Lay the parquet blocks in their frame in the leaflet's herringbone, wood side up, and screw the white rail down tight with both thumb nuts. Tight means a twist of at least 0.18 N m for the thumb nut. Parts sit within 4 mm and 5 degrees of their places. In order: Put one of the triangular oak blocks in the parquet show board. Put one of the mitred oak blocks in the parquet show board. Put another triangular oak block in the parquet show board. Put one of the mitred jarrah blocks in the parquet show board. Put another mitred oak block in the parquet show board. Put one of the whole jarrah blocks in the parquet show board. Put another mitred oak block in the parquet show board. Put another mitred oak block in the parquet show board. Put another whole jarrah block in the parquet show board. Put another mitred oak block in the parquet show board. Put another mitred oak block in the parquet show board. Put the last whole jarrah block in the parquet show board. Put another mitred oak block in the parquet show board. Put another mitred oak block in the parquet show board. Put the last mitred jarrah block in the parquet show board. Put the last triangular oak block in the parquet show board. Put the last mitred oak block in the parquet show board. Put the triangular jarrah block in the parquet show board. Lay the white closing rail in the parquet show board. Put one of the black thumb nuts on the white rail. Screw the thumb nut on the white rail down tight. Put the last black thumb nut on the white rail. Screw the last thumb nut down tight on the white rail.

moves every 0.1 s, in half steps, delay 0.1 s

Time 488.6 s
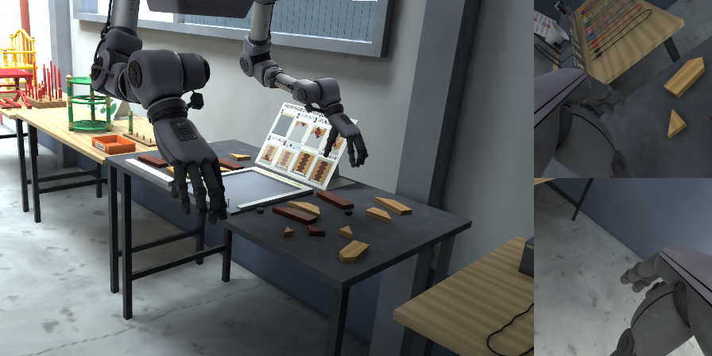C519 R477581437500600500568500426096t515488623i526605624m505606625r484606622l460602603e421543524 L567607620500600500432500574096t515512623i526395624m505394625r484394622l460398603e495544695

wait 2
Rr501490501l500498501
Rr504458494l505476507
Rr505437467l511447495
Rr503451447l512441467
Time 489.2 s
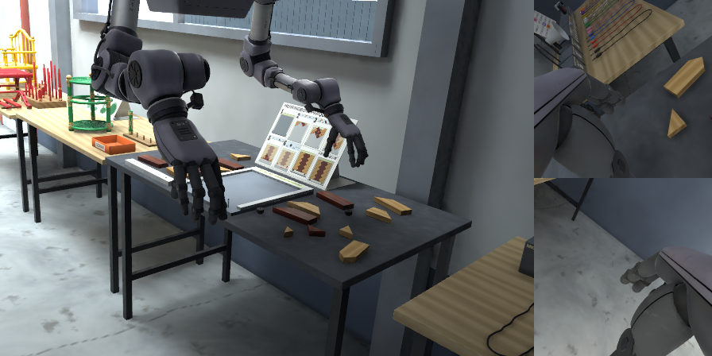C519 R477581437500600500568500426096t515488623i526605624m505606625r488560612l467572609e421543524 L567607620500600500432500574096t515512623i526395624m505394625r484394622l460398603e495544695

Rr501480455l507464454
Rl501492468
Rr500501493l499502486
Rl500501494
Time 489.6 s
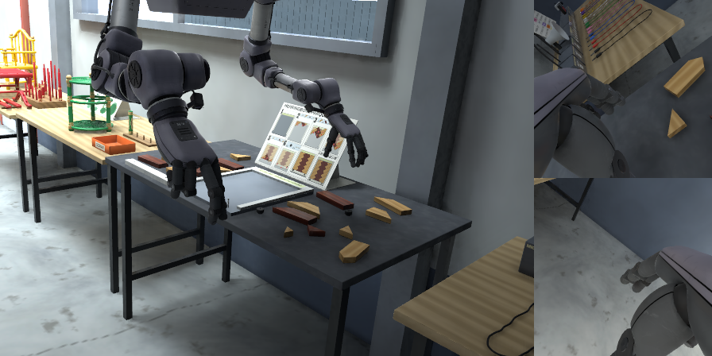C519 R477581437500600500568500426096t515488623i526605624m505606625r489540567l473538563e421543524 L567607620500600500432500574096t515512623i526395624m505394625r484394622l460398603e495544695

R502514514500508500500t500504501i500497501m500496500r500500499 L498488500t500497501i500503501m500504500r500504500l501503501
R506538533498520498500t500507501i499493501m500493500 L494470499t500493501i499507501m500507500r501507500l501505503
R512566557496532497500t500509501i499490501m500490500 L490456501t500490501i499510501m500510500r501510500l501507503
R515588571494540497500t500510500i499490500m500490500 L488448500t500490500i499510500m500510500r501510500l501505503
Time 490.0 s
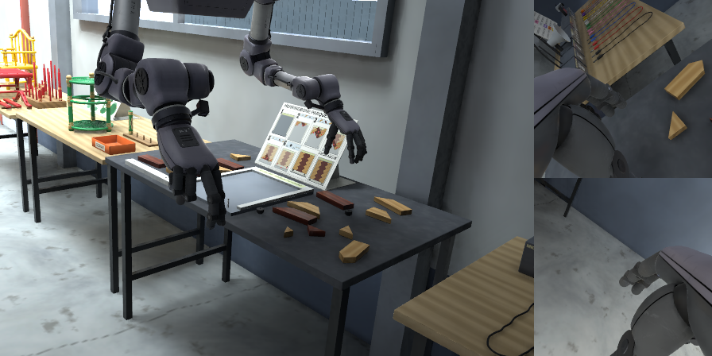C519 R478588443501600498557498418088t515495624i525597626m505599625r489540566l473537560e422548533 L566601620500600500432500574088t515505624i525403626m505401625r485401622l461403606e495542697

R516594573494542497500t500510500i499491500m500489500 L488452500t500490500i499509500m500511500r501510500l501505502
R512586563494536497500t500510500i499491500m500489500 L492466499t500490500i499509500m500511500r501510500l501506502
R510566547496528499500t500510500i499490500m500489500 L496482499t500492500i500503500m500502500r501506500l502507502
R508548533498518500500t500511500i499490500m500490500 Lt501477498i499510499m500505499r500504500l501507501
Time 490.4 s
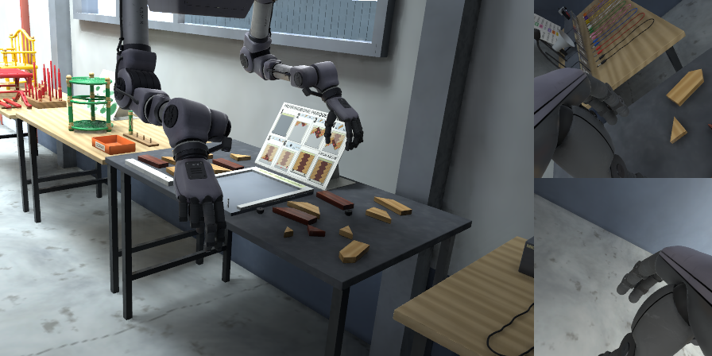C519 R481606456502600494533494406062t515508624i524585626m505585625r489540566l473537560e428555550 L564594620500600500432500574064t515492624i524413626m505413625r486414622l463411609e495541699

R504528518498510500500t500511500i499490500m500490500 Lt500498500i500501500m500503500l501504501
R501510506t500510500i499490500m500490500 Lt500497500i500503500
Rt500508500i500495500m500495500 Lt499509500i500498500
Rt500502500i500496500m500496500
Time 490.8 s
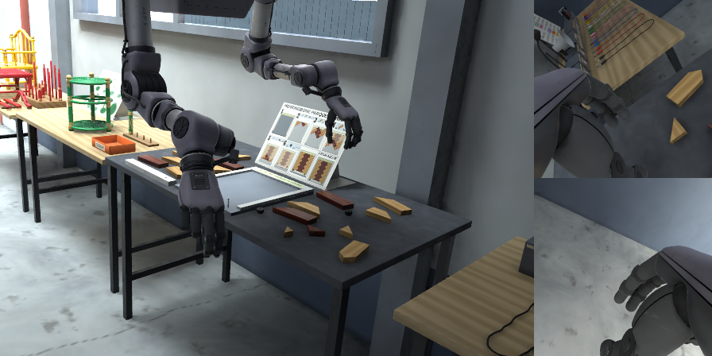C519 R481609458502600493529493405038t515520624i523573626m505573625r489540566l473537560e429555553 L564594620500600500432500574055t515486624i524417626m505416625r486415622l464415610e495541700

Rm500499500 Lt500505500
R498500500t500510498i499493498m500494498r500500499l500500499 B499500503
Rt500502500i500499500m500499500r500500501 B495500509
Rt500507499i500497499m500496499r500500499 B489500519
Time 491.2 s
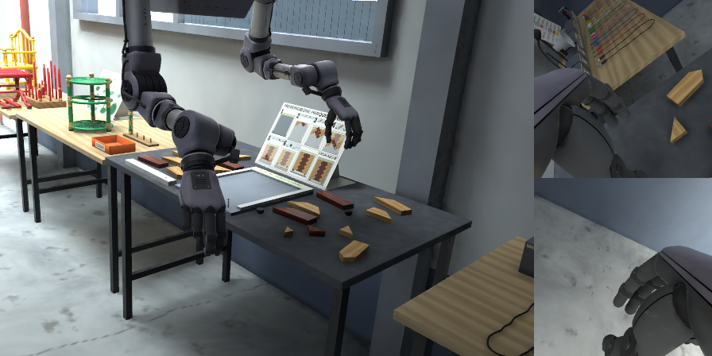C519 R483609459502600493530493405027t515526624i522568625m505569624r489540566l473537559e429555553 L564594621500600500432500573060t515491624i524416625m505416625r486415622l464415610e494541701

Rt500497501i500503501m500502501r500500501 B483499529
Ri500502500l500500501 B478499538
B473499546
Rt500498500 B468498554
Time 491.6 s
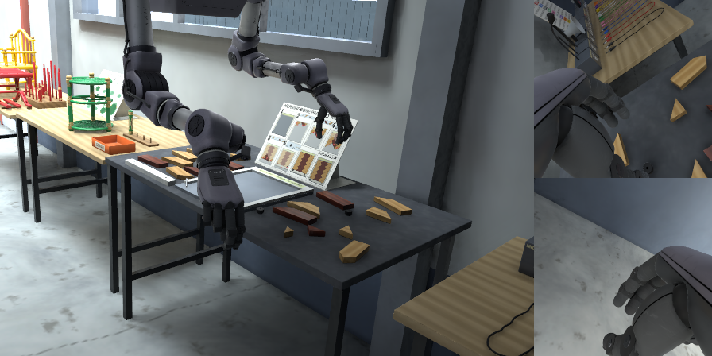C519 R493609469503600493540493409032t515524624i523571625m505571625r489540566l473537560e430555557 L556594639500600500424500565060t515491624i524416625m505416625r486415622l464415610e478540711

B465498561
B462497566
B458497573
B456497577
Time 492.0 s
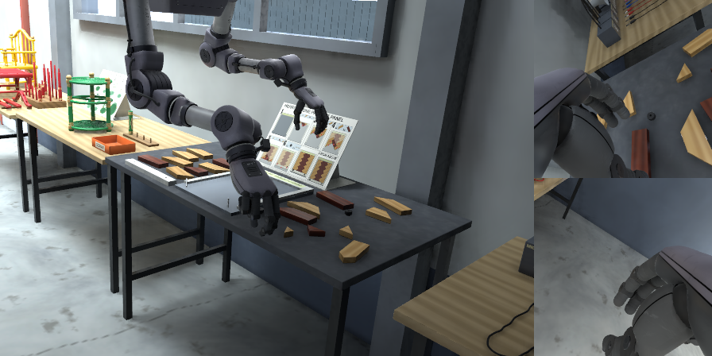C519 R509609490504600494557493418033t515523624i523571625m505571625r489540566l473537560e430555564 L538594669500600500413500549060t515491624i524416625m505416625r486415622l464415610e447540724

B454496580
B454496581
B453496582
B453496581
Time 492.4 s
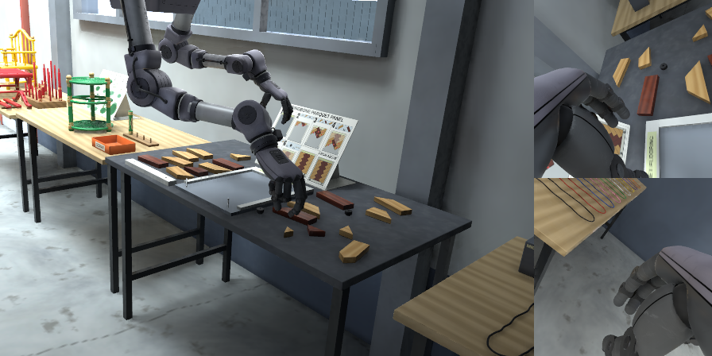C519 R522609520505600495575493434033t515523624i523571625m505571625r489540566l473537560e428555573 L507594701500600500404500527060t515491624i524416625m505416625r486415622l464415610e407540732

B454496581
B456496577
B459497572
B461497568
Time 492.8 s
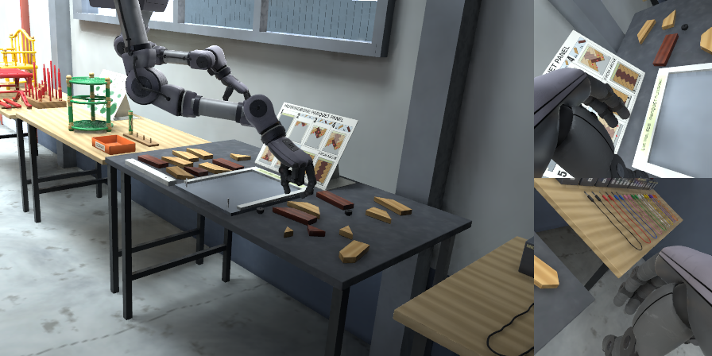C519 R528609551506600496588493454033t515523624i523571625m505571625r489540566l473537560e425555581 L472594723500600500400500504060t515491624i524416625m505416625r486415622l464415610e367540731

B463497564
B467498557
B472499549
B477499541
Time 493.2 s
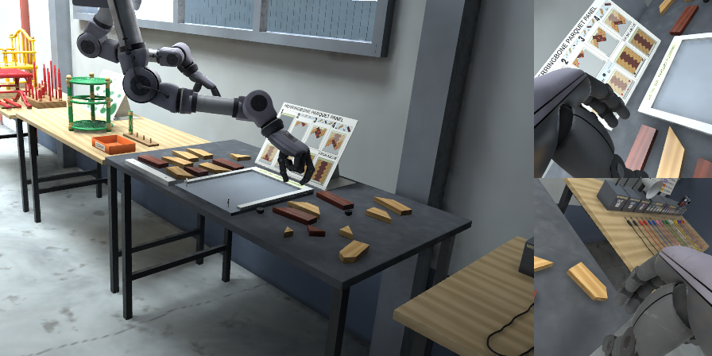C519 R528609574506600497595493470033t515523624i523571625m505571625r489540566l473537560e421555585 L443594734500600500401500486060t515491624i524416625m505416625r486415622l464415610e338540723

B482499532
B487499522
B492500513
hold
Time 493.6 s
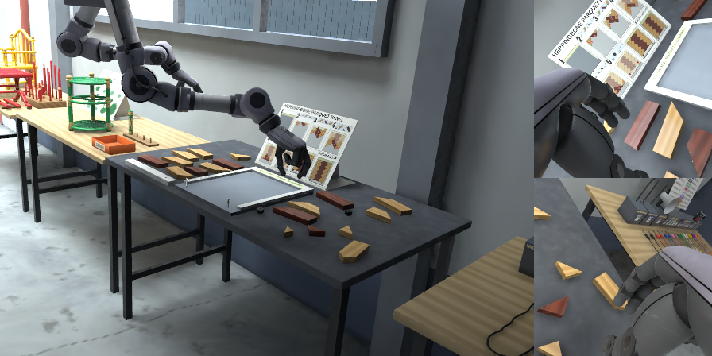C519 R526609584507600498597493477033t515523624i523571625m505571625r489540566l473537560e419555587 L430594737500600500402500479060t515491624i524416625m505416625r486415622l464415610e326540718

hold
hold
hold
hold
hold
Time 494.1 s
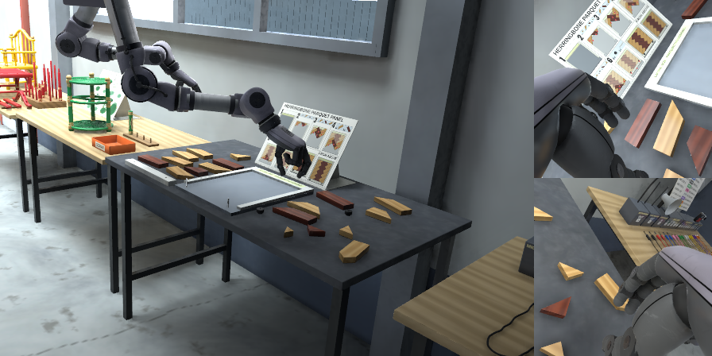C519 R527609584507600498597493477033t515523624i523571625m505571625r489540566l473537560e419555587 L430594737500600500402500479060t515491624i524416625m505416625r486415622l464415610e326541718

R500502500 L500502500
R500512500e500512500 L500512500e500512500
R500524500e500526500 L500524500e500526500
R500538500e500538500 L500538500e500538500
R500550500e500542500 L500550500e501544496
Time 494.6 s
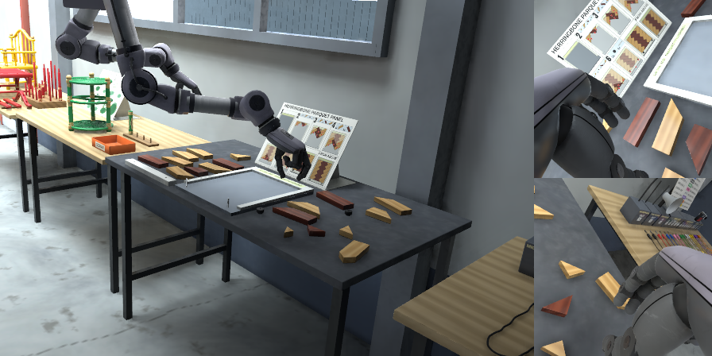C519 R527613584507600498597493477033t515523624i523571625m505571625r489540566l473537560e419560587 L430597737500600500402500479060t515491624i524416625m505416625r486415622l464415610e326545718

R500552500e500542500 L500552500e501544494
R500546500e500542500 L500546500e500542498
R500540500e500542500 L500540500e500540500
R500542500e500542500 L500542500e500542500
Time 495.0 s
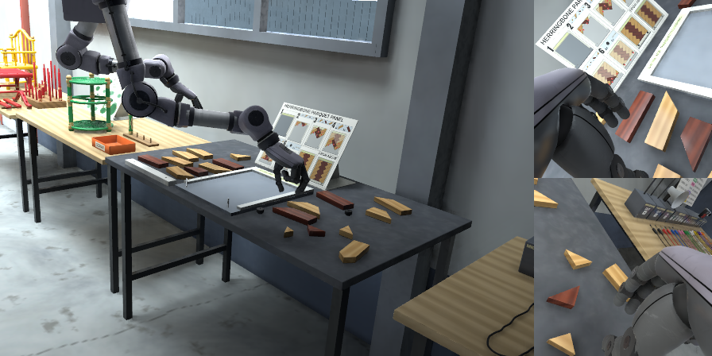C519 R527624584507600498597493477033t515523624i523571625m505571625r489540566l473537560e419569587 L430608737500600500402500479060t515491624i524416625m505416625r486415622l464415610e327555717

R500542500e500542500 L500542500e500542500
R500540500e500542500 L500540500e500542500
R500538500e500542500 L500538500e500540502
R500542500e500542500 L500540500e500542500
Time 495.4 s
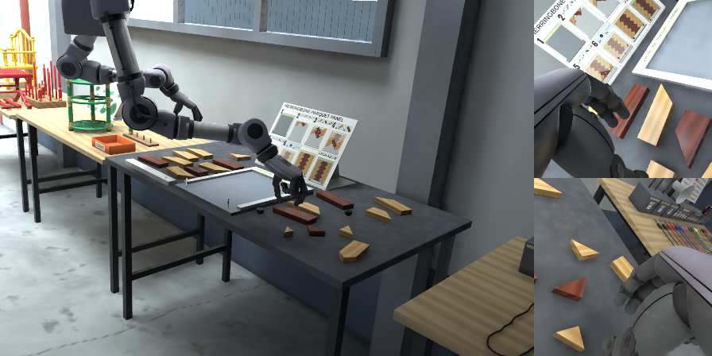C519 R527633584507600498597493477033t515523624i523571625m505571625r489540566l473537560e419578587 L430617737500600500402500479060t515491624i524416625m505416625r486415622l464415610e327564717

R500540500e500542500 L500540500e500540502
R500530500e500542500 L500532500e499538506
R500516500e498528498 L500516500e497524508
R500506500
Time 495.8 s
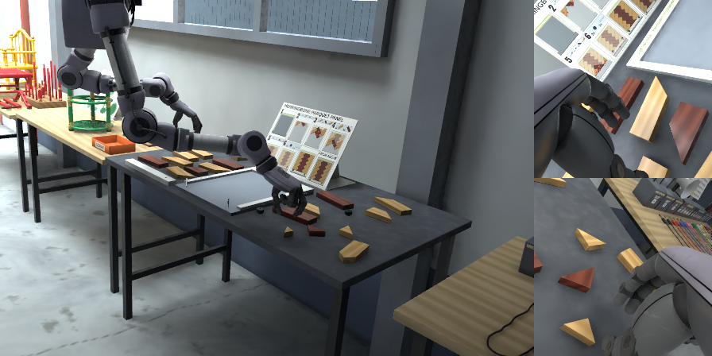C519 R527640584507600498597493477033t515523624i523571625m505571625r489540566l473537560e419586587 L430625737500600500402500479060t515491624i524416625m505416625r486415622l464415610e326572718

hold
hold
hold
R500502502
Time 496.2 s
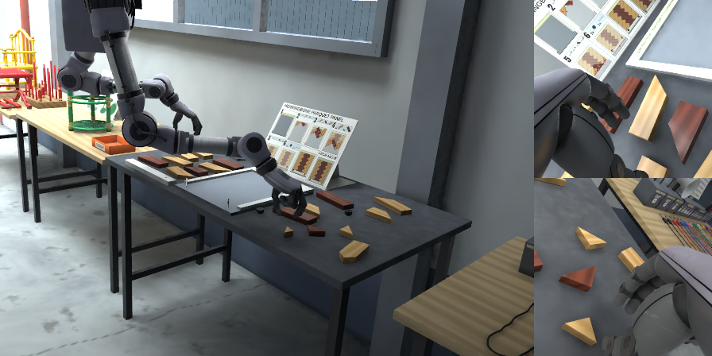C519 R527640584507600498597493477033t515523624i523571625m505571625r489540566l473537560e419586587 L430625737500600500402500479060t515491624i524416625m505416625r486415622l464415610e326571718

R503510506
R504520512 L500500500
R506530515
R506536517
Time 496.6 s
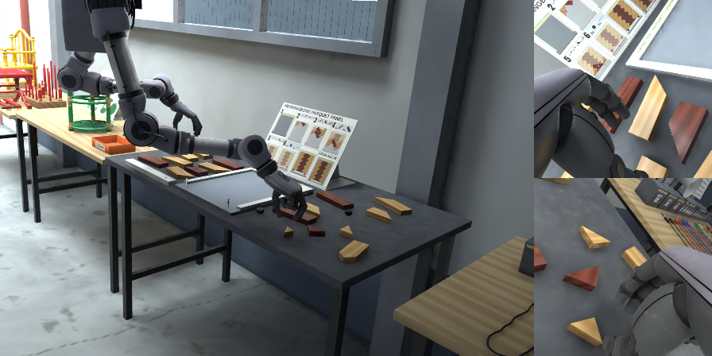C519 R528644586506600498597493477033t515523624i523571625m505571625r489540566l473537560e420586589 L430625737500600500402500479060t515491624i524416625m505416625r486415622l464415610e326572718

R506544511
R503550508
R500540502
R500524500
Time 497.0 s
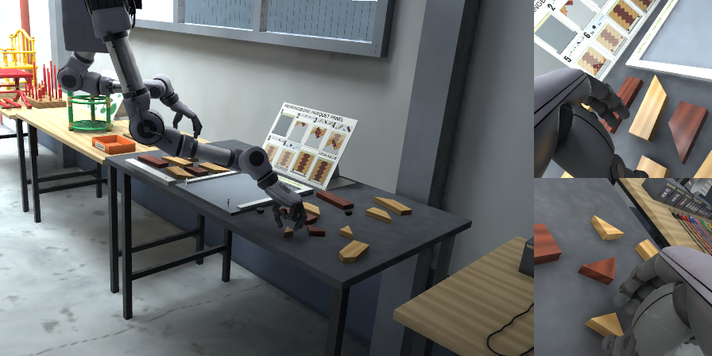C519 R528653588506600498597493477033t515523624i523571625m505571625r489540566l473537560e423585591 L430625737500600500402500479060t515491624i524416625m505416625r486415622l464415610e326572718

R500510500
hold
hold
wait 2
R500504498500498500500
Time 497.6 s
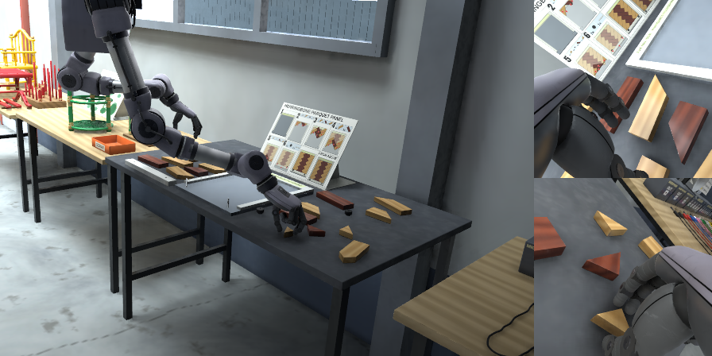C519 R528655588507600498597493477033t515523624i523571625m505571625r489540566l473537560e424585591 L430625737500600500402500479060t515491624i524416625m505416625r486415622l464415610e326571718

R500506498
hold
R500504500
R500506500
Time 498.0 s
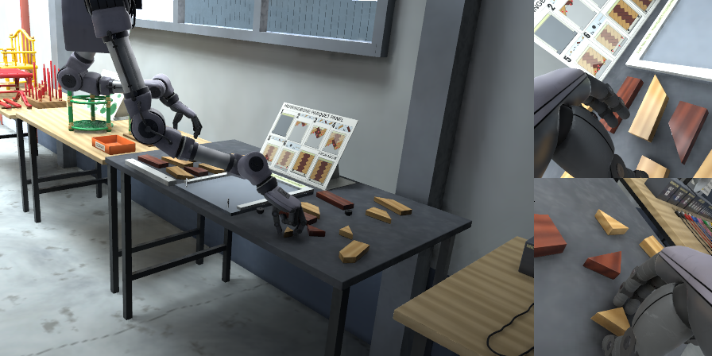C519 R528656587507600498597493478033t515523624i523571625m505571625r489540566l473537560e424585591 L430625737500600500402500479060t515491624i524416625m505416625r486415622l464415610e326571718

hold
R500504500
R500504500
R500506500
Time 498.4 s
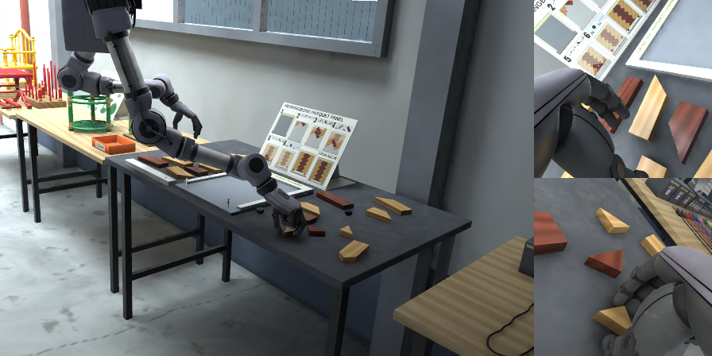C519 R528657587507600498597493478033t515522624i523571625m505571625r489540566l473537560e424585591 L430625737500600500402500479060t515491624i524416625m505416625r486415622l464415610e326571718

R500500500
hold
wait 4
R502498500t500502500i500499500m500498500
R504498499502502500500m500499500
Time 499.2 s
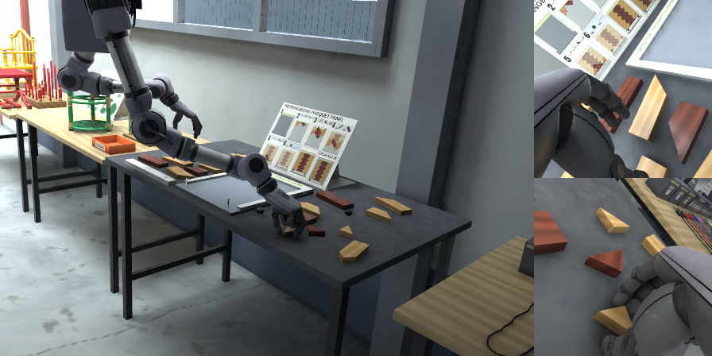C519 R528656587507600498597493478033t515522624i523571625m505571625r489540566l473537560e424585591 L430625737500600500402500479060t515491624i524416625m505416625r486415622l464415610e326572718

Rt500508499i500497500m500496499r500500498l500500498
Rt501514497i499493499m500493498r500500497l500500497
R500498500t500501500i500498500m500498500r500501500l500500501
Rt500499501i500497500m500497501r500500501l500500502
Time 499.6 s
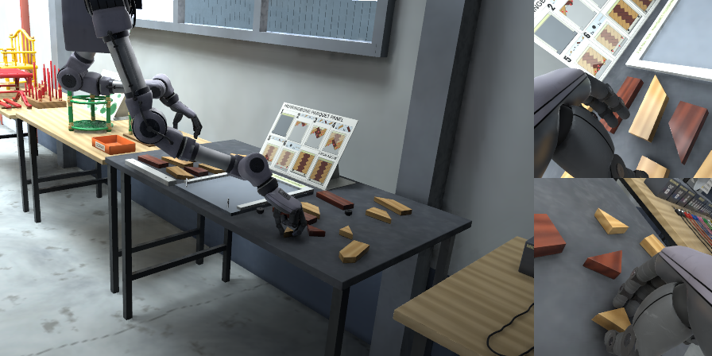C519 R529656587507600499597493477018t516533623i522566625m505565624r489540564l473537558e425585591 L430625737500600500402500479060t515491624i524416625m505416625r486415622l464415610e326572718

Rt499494501i500497500m500497501
Ri500496500m500496500
Rt500498500i500497500m500495500
Ri500497500m500496500
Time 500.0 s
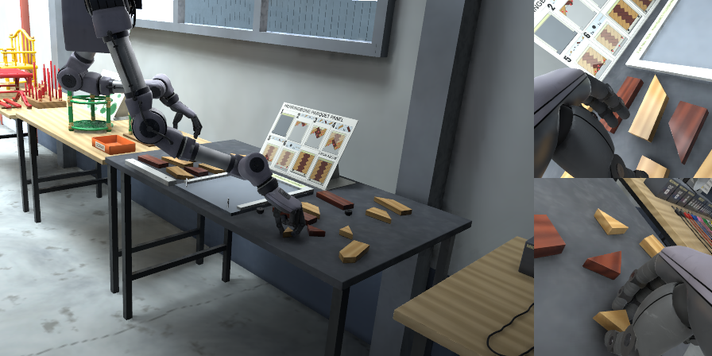C519 R529656587507600499597493477020t515527624i522563625m505562625r489540566l473537560e425585591 L430625737500600500402500479060t515491624i524416625m505416625r486415622l464415610e326571718

Ri500496500
Rt501506499i500498500m500498499l500500499
Rt501514497i500496498m500495497r500500497l500500497
Ri500496498
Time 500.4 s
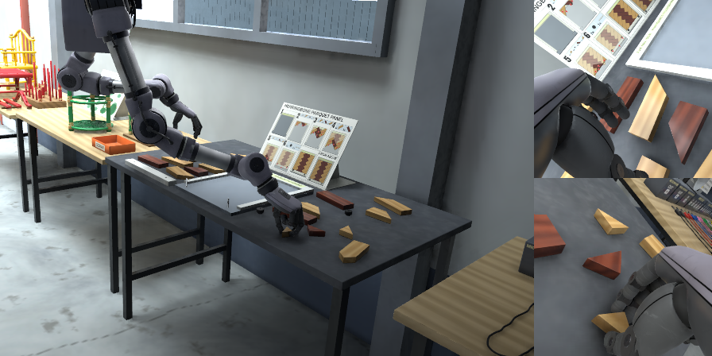C519 R529656587507600499597493477016t515528624i522560625m505558625r489540566l473538559e425585591 L430625737500600500402500479060t515491624i524416625m505416625r486415622l464415610e326572718

R500492500t501510497i500494498r500500497l500500497
R500478500t501510497i499493498m500495498r500500497
R500462500l500500498
R498450502498496500500r500500497l500500498
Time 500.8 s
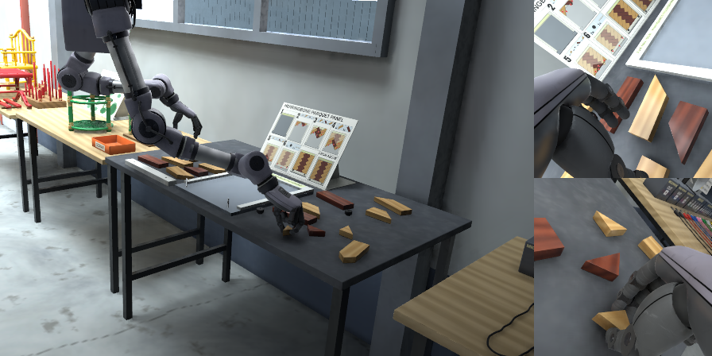C519 R529653587507600499597493477014t515530623i522560625m505558624r489540561l473538556e423585591 L430625737500600500402500479060t515491624i524416625m505416625r486415622l464415610e326572718

R491456521500476500500
R479470543500450500500t501511497r500501497l500501498
R468478565500426500500t501512497i499493498m500495498l500501498
R464480577500412500500t501514497i499492498m500494498r500501498l500501498
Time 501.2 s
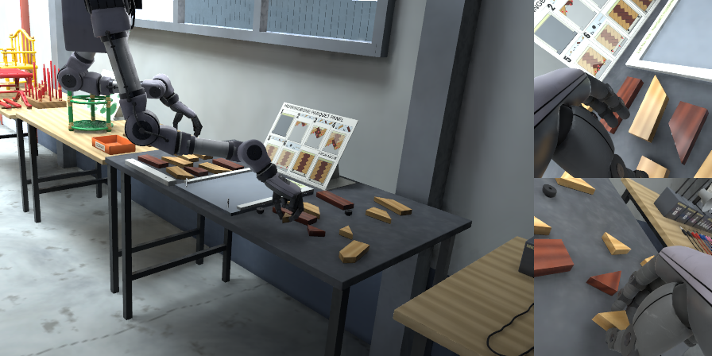C519 R526645594507600500600493501014t515530624i522560625m505557624r488541558l473538553e417587590 L430625737500600500402500479060t515491624i524416625m505416625r486415622l464415610e326572718

R466484579502410500500t501516495i499491497m500493497r500501499
R469490569502422500500r500501499l500501499
R478494549502444500500t502517495i499490497m500492497r500501499
R486498534502462502500r500501499l500501499
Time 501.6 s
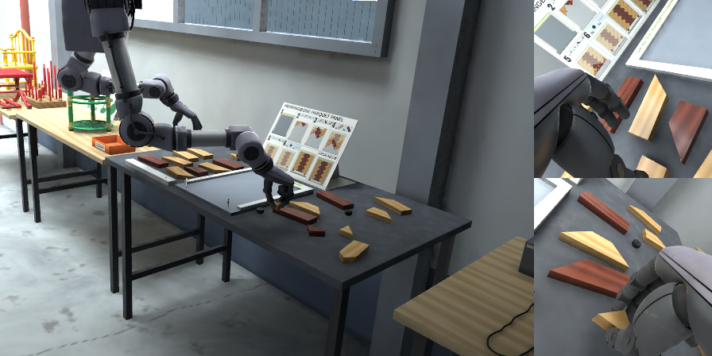C519 R519642609507600504582492557013t515531624i522560625m505557624r488542556l472539552e417587589 L430625737500600500402500479060t515491624i524416625m505416625r486415622l464415610e326572718

R494502517502480502500
Rt501514496i499491497m500493497
Rt501512496i499492497m500494497
Rt501511497m500495498
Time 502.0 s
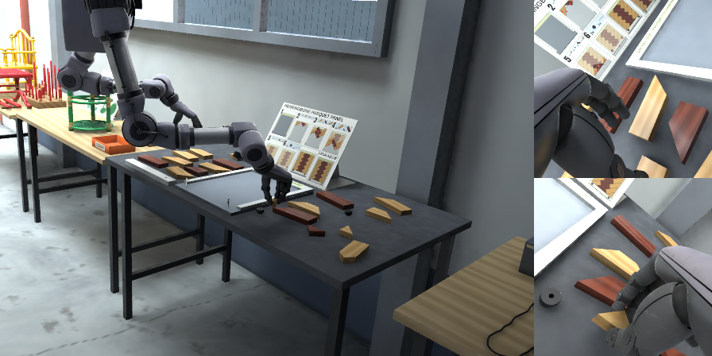C519 R517642612506600505574492567013t515530624i522560625m505557625r488543555l472540551e419586588 L430625737500600500402500479060t515491624i524416625m505416625r486415622l464415610e326572718

Ri499493498
Rt502512497 B500500506
B500500516
B501500528
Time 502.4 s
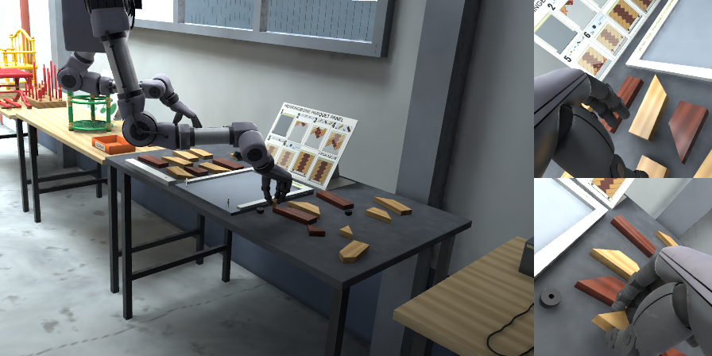C519 R518642614505600505573492568013t515530624i522559625m505557625r488543555l472540551e420586589 L429625737500600500402500478060t515491624i524416625m505416625r486415622l464415610e325572717

B501500539
B501500548
B501500558
R498500500 B501501566
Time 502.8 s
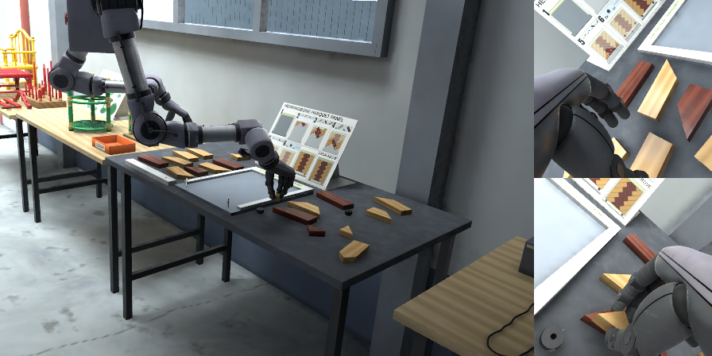C519 R521642632505600506564492576013t515530624i522560625m505557625r488543555l472540551e427586596 L417625743500600500406500466060t515491624i524416625m505416625r486415622l464415610e315571710

B501501571
B502500575
B502500578
B502500578
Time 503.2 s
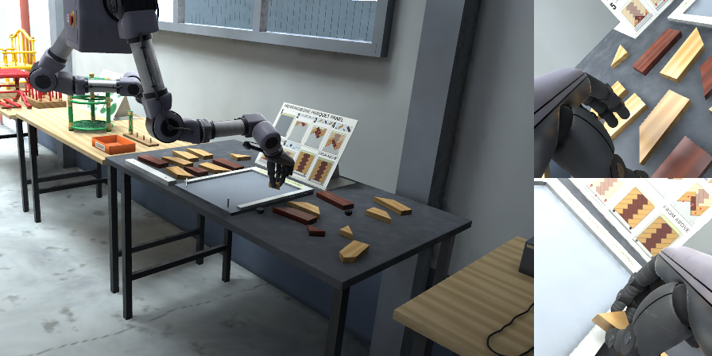C519 R520642664503600507546493588013t515530624i522560625m505557625r488543555l472540551e437586609 L394625750500600500416500446060t515491624i524416625m505416625r486415622l464415610e302571695

B501501577
B501501574
B501500571
B501500565
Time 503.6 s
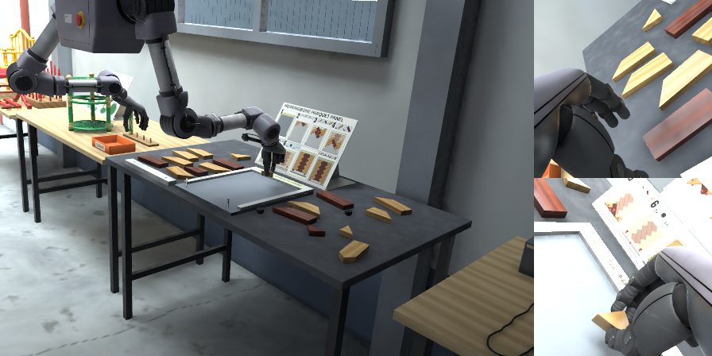C519 R511642696502600507525493597013t515530624i522560625m505557625r488543555l472540551e443586623 L370625752500600500430500429060t515491624i524416625m505416625r486415622l464415610e292571677

B501500559
B501500549
B501500540
B501500529
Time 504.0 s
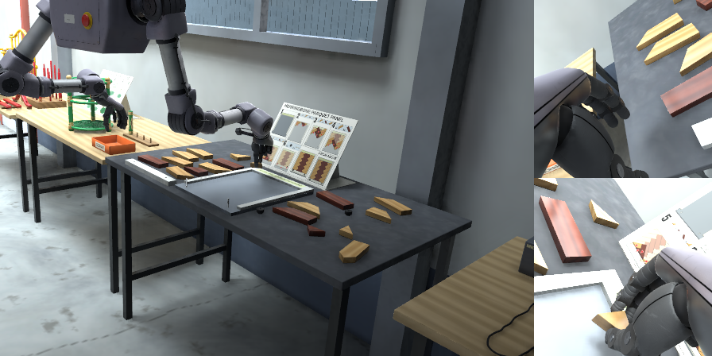C519 R501642718500600507508493599013t515530624i522560625m505557625r488543555l472540551e445586634 L352625749500600500443500418060t515491624i524416625m505416625r486415622l464415610e288571664

B501500518
hold
hold
hold
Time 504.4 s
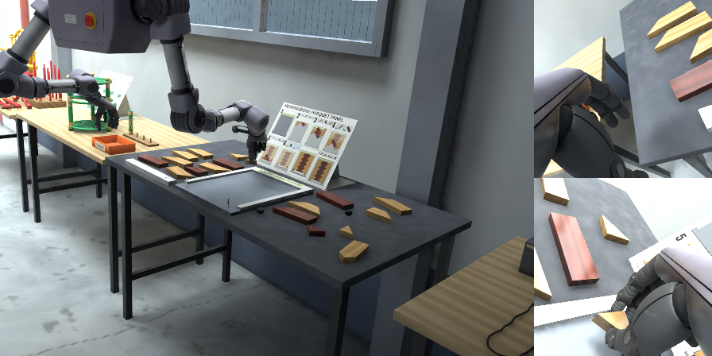C519 R497642724500600507504493600013t515530624i522560625m505557625r488543555l472540551e446586636 L347625748500600500447500415060t515491624i524416625m505416625r486415622l464415610e288571661

hold
hold
R504512501500498500500
R510522501500496500500t500512497i499492497
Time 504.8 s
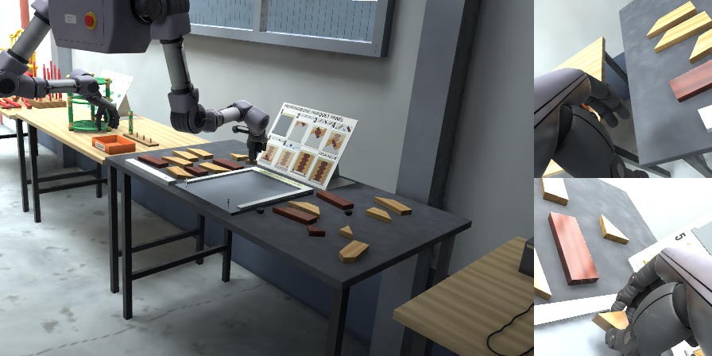C519 R498643724500600508503492600013t515530624i522560625m505557625r488543555l472540551e446586636 L347625748500600500447500415060t515491624i524416625m505416625r486415622l464415610e288572661

R508526501
R504526499
R500530500
R502532500
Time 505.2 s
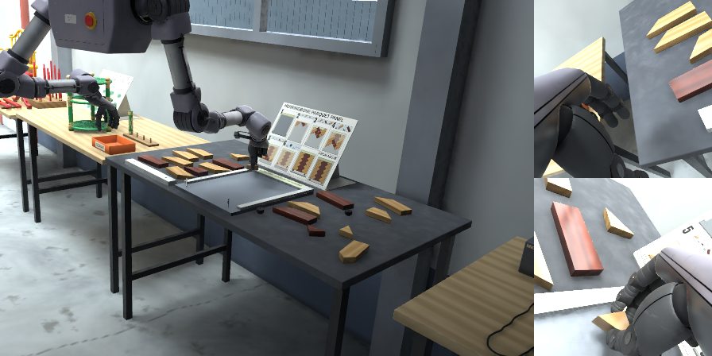C519 R499649724500600508502492600013t514529624i521559625m505557625r488543555l472540551e448586638 L347625748500600500447500415060t515491624i524416625m505416625r486415622l464415610e288572661

R502528500
R500518500t501510498i500495499m500497499
R498508500t500503499i500498499m500499499
Rt500499500i500500499m500501500
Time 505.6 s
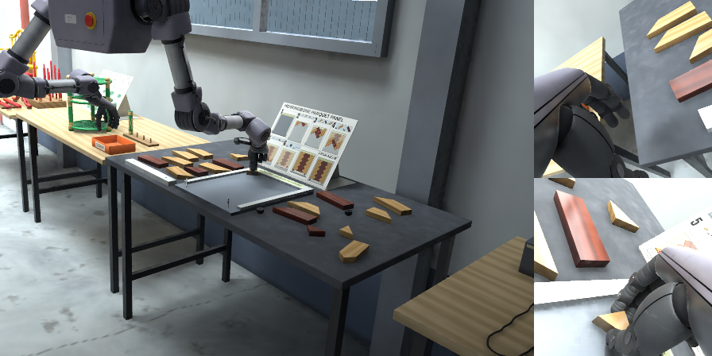C519 R499653724500600508502492600014t514529624i522559625m505557625r488543555l472540551e449585639 L347625748500600500447500415060t515491624i524416625m505416625r486415622l464415610e288572661

Ri500501500
Rt500499500i500501500m500501500
Ri500501500m500501500
Rt500497500i500503500m500503500
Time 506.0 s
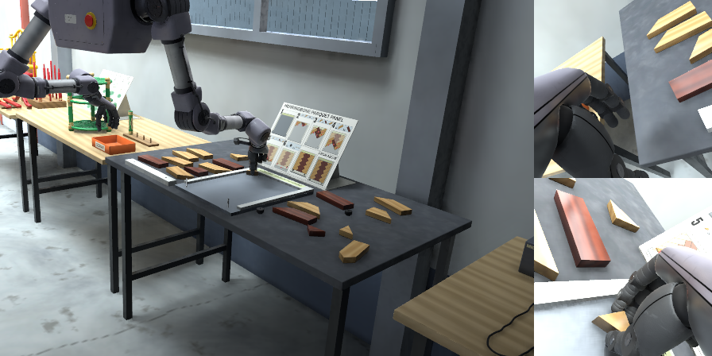C519 R499653724500600508502492600018t514527624i522561625m505559625r488543555l472540551e448585639 L347625748500600500447500415060t515491624i524416625m505416625r486415622l464415610e288572661

Rt500496500i500504500m500504500
Rt500498500m500504500r500500501l500500501
Rt501500500i500503500m500505500r500499505l500499504
R500500500502500500500t501502500l501498505
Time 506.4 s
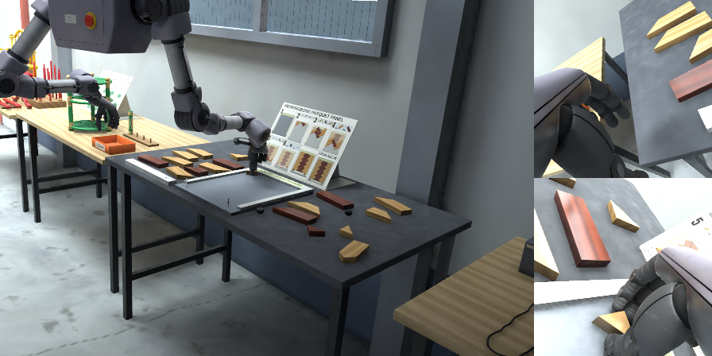C519 R499653724500600508502492600025t514525624i522565625m505564625r488542557l472540552e448585639 L347625748500600500447500415060t515491624i524416625m505416625r486415622l464415610e288572661

R499498496520498499500t501502500r500499505l501498506
R499496492538498499500r500499505
R500496488542500498500r500499505l500500503
R501496496540502499500t500501500r500499503
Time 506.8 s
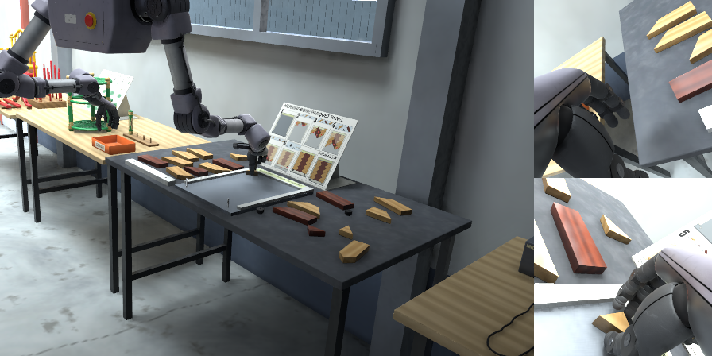C519 R499652723501596529501471596025t515526624i522566625m505566625r489541564l473537558e449587630 L347625748500600500447500415060t515491624i524416625m505416625r486415622l464415610e288571661

R502496512526502501500r500499502
R501498524
R500498532
R500500528
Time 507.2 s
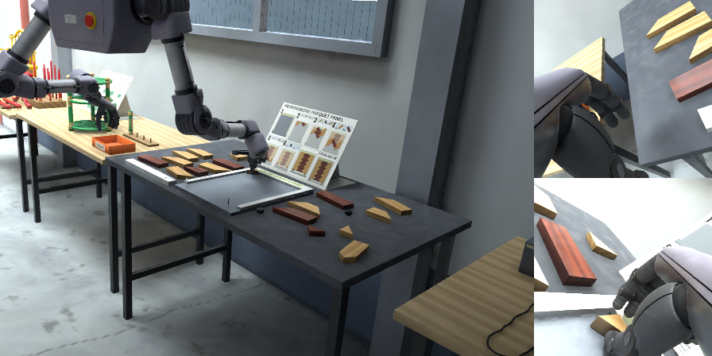C519 R499652728501592539502461592024t515527624i522566625m505566625r489540566l473538559e451586631 L347625748500600500447500415060t515491624i524416625m505416625r486415622l464415610e288571661

R501500520
R502500512
hold
R500500502
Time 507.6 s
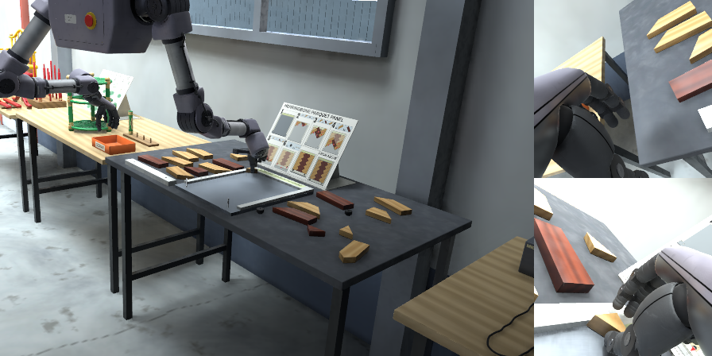C519 R499651731501592539502461592025t515527624i522566625m505566625r489540566l473538559e451586634 L347625748500600500447500415060t515491624i524416625m505416625r486415622l464415610e288572661

hold
hold
R500492498
R499480496498498500500
R499460496488498500500
